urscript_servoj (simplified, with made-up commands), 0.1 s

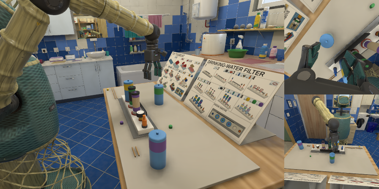R joints 139 6 43 82 -32 -71 94, 778 58 195, 0 0 -100, -77 -64 0, 74. Torso joints 473. Base. Camera 671 -818 431, 4 93 -37, 100 -7 -5
servoj([2.4237, 0.1042, 0.7487, 1.4395, -0.5584, -1.2378, 1.6458])
rq_move(86)
set_torso([0.473])
set_base([0.000, 0.000, 0.0000])

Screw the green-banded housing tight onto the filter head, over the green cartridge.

servoj([2.3464, 0.1258, 0.8083, 1.3857, -0.6490, -1.2670, 1.3330])
set_base([0.000, 0.000, -0.0001])
